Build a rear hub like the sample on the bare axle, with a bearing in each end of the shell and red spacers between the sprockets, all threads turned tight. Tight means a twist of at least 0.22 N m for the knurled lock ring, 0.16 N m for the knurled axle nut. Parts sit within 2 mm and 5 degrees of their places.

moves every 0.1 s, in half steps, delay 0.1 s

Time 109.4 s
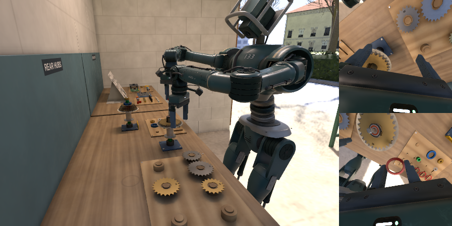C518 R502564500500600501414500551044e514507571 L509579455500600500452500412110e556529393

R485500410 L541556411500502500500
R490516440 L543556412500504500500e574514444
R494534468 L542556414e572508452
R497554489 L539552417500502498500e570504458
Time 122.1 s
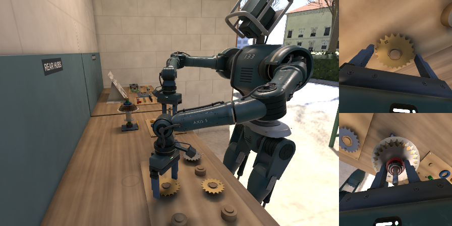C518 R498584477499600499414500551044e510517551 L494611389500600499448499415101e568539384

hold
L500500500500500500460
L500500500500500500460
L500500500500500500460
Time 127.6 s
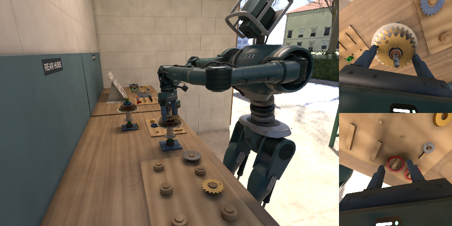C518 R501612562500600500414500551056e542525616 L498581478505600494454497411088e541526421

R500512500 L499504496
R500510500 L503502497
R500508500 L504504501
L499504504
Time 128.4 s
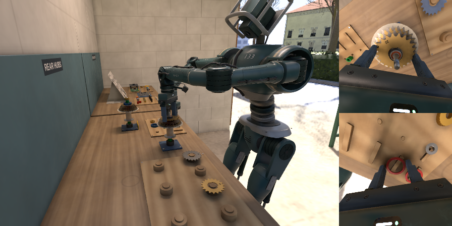C518 R501615562500600500414500551050e541526616 L498581478504600495455498411088e541526420

R500500500500500500490 L500508500503500503500
R500500502500500500490 L500506500
R500500502500500500490
R500500500
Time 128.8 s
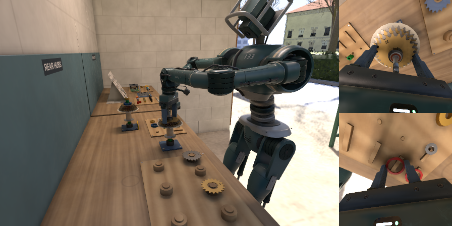C518 R501615562500600500414500551044e541526616 L498583478500600499455499411088e542528417

hold
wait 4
R500480500 L500500500500500500510
R500454498 L500496500500500500509
R499424487 L500482500
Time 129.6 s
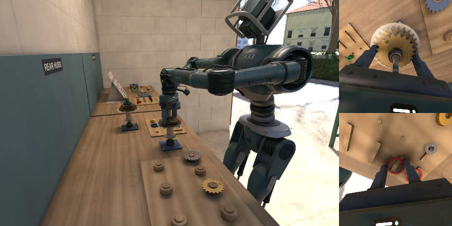C518 R501615562500600500414500551044e542526616 L498583478500600499455499411088e542528417

R500408473 L500462500
R498410450 L500438498
R497422427e459472467 L501424496500500500496
R497432413 L508440485
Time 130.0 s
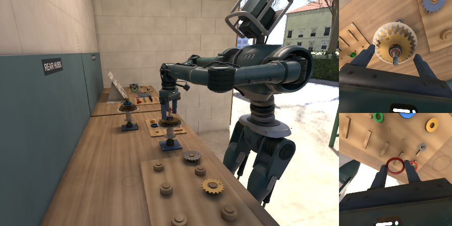C518 R500596557499600500414500551044e542522617 L498576478500600499455499411097e542525417

R496434408 L517472473e511478472
R496434408 L528512453500502500500
R497434411 L536542439500504500500
R497434411e452466437 L542560430500504498500
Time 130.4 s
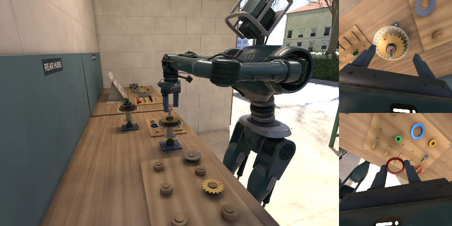C518 R500584541500600501414499551044e531516606 L500568474499600499454499411093e545520411

R498434409498500500500e454460427 L545562429500504498500
R496442406e458460421 L545562429500504498500
R497450403 L545562429500504500500
R497460396 L543562428500504500500
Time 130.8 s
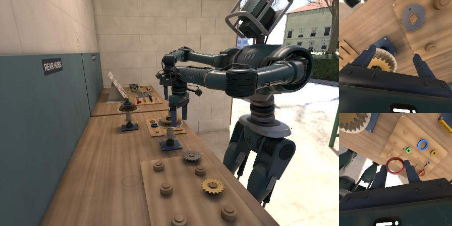C518 R499568519500600500414500551044e521508591 L510582458500600500451499413093e554527396

R498472392 L542562430
R496484390 L535564441500502498500
R496492392 L528564453500502498500
R496498400e487492402 L517554473500502500500
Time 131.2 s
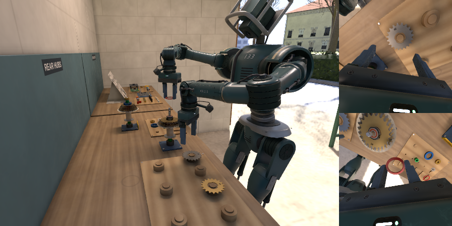C518 R499562497500600501414500551044e514505570 L518595443500600500450500414093e565533384

R497504413 L507536489
R498516440 L500518498
R498532468498500500500
R499554489
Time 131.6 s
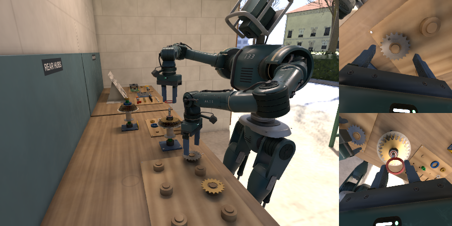C518 R499562480500600501414499551044e512504553 L521603440500600500449500414093e569536382

R499566498
R500560500
R500542500
R500520500
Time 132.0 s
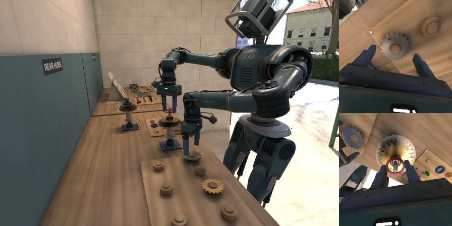C518 R498573477500600500414500551044e511511551 L521604440500600500449500414093e569537382

hold
R500500502
hold
R500500500
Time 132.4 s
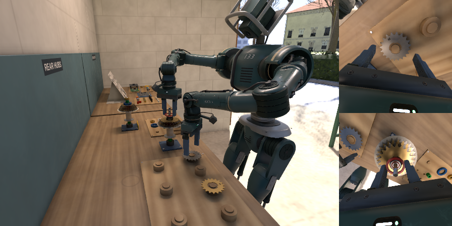C518 R498577477500600500414500551044e511512551 L521604440500600500449500414093e569536382

hold
R500504500 L500508500
R500510500 L500524500500502500500
R500516500500500502500e500500500 L500534500
R500520500 L502534500
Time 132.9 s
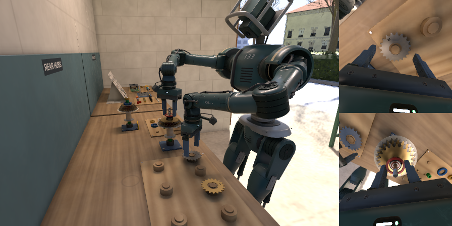C518 R498578477500600500414500551044e511513551 L521605440500600500449500414093e569537383

R500520500 L502524500
R500518500 L500512500
R500514500 L500504500
L500502500
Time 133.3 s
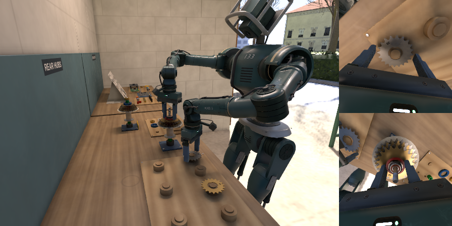C518 R498582477499600500414499551044e511514551 L521611440500600500448500414093e569540383

hold
L500500500500500498460
L500500500500500498460
L500500500500500500460
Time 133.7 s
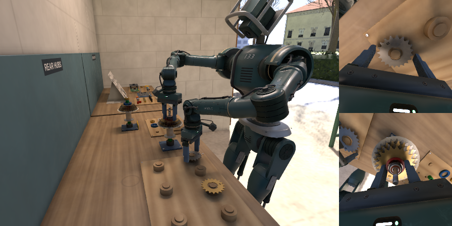C518 R498583477499600499414499551044e511515551 L521611440500600500448500414091e569540383

L500500500500500500460
L500500500500500500490
L500500500500500500490
L500500500500500500490
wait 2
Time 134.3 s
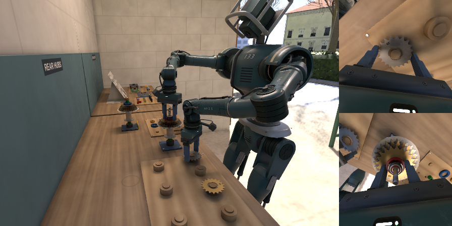C518 R498583477499600499414499551044e511515551 L521611440500600500448500414080e569540383

hold
hold
R500500500500500500510
R500500500500500500509
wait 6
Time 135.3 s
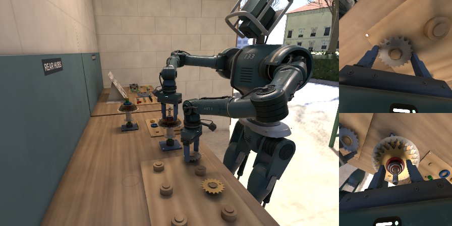C518 R498583477499600499414499551053e511515551 L521611440501600500448500414080e569540383

R500490500 L500488500
R500468500 L500466500
R500442502 L497436505
R500426506 L491408510e490458498
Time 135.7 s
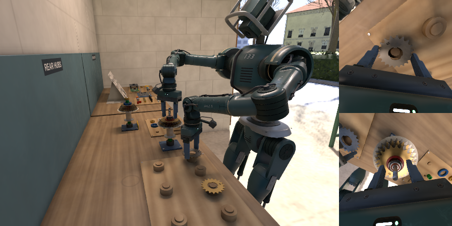C518 R498580477499600500414499551053e511513551 L521608440501600500448500414080e569539383

R501436523500500500503 L485396525500498500500e477450509
R501470548 L475396541e463450524
R500506574e505498571 L468402554500498500500
R497530594e509510589 L465406557500496500500
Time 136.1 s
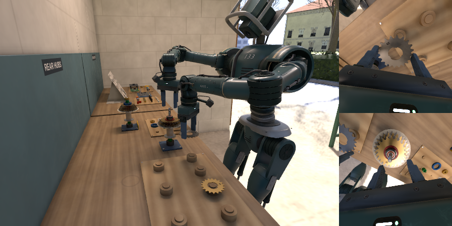C518 R498569484499600499414499551056e512508557 L517585446500600500449500414080e564529385

R497542602e514514592 L465406557500496500500
R499546603e520520594 L465408557500496500500
R499546605e525522589 L462416563500496500500
R499546605e533522591 L455432573500496500500
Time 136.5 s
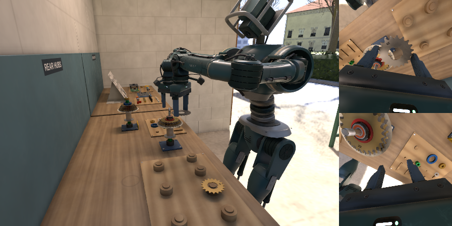C518 R498577505499600499414500551056e514510576 L510566458500600500452500412080e554520395

R499544605 L451456581500496500500
R499544605 L451480583500496502500
R499544605502500499500 L461510565500496502500
R501544603 L476542537
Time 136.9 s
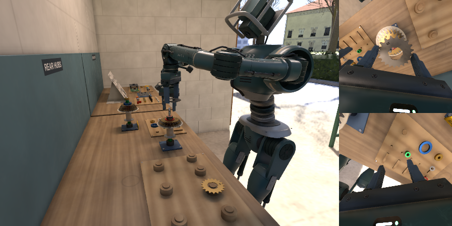C518 R498587527500600499414500551056e522516595 L500558475501600500454500411080e545514412

R499544603e555516567 L490564514500498500500
R499544603e557516562 L497574503
R499544605e560512556 L500570500
R498544607 L500556498
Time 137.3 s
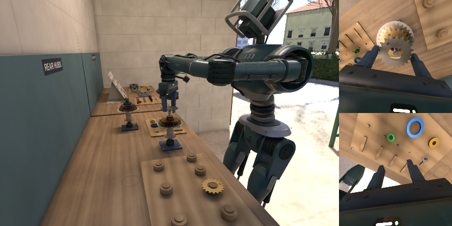C518 R497596549500600500414500551056e534520609 L498571478501600500455500411080e542520418

R500542601502500500500 L500534498
R501540597
R501534581 L502502500
R498524557
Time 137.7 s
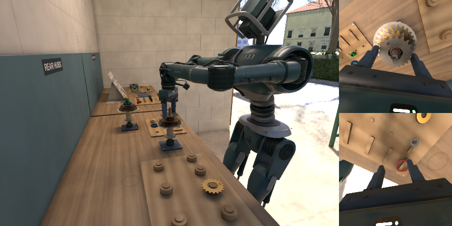C518 R497605570500600500414500551056e546523619 L498577478500600500455500411080e542524417

R499514531 L500500500
R499504512
R500500502
hold
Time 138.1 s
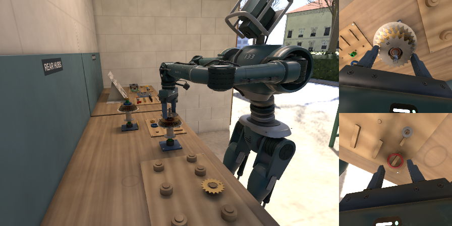C518 R497607576500600500414500551056e550524621 L498577478501600500455500411080e542524417

hold
R500502500 L500502500499500498500
R500506500 L500504502494500492500
R500510500 L500508502490500489500
R500510500 L500508502
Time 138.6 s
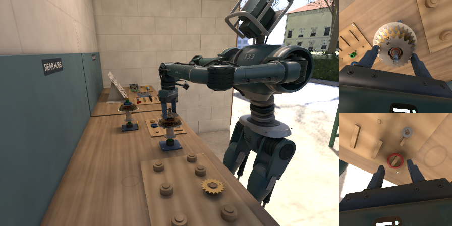C518 R497608576500600500414500551056e549524621 L498578478503600498455500411080e542524419

R500510500 L500506498
R500510498 L504502493
R500510498 L504504493
R500510500 L501506496
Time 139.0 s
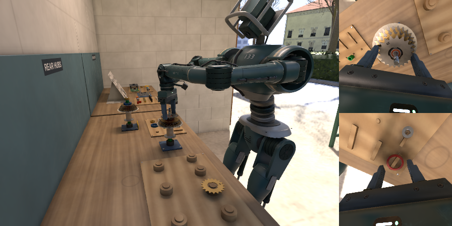C518 R497610576500600500414500551056e549524621 L498579478506600495455498411080e541525421

R502510500 L500508500
R502508500 L497508503
R500508500 L497506505
R500508500 L496504499
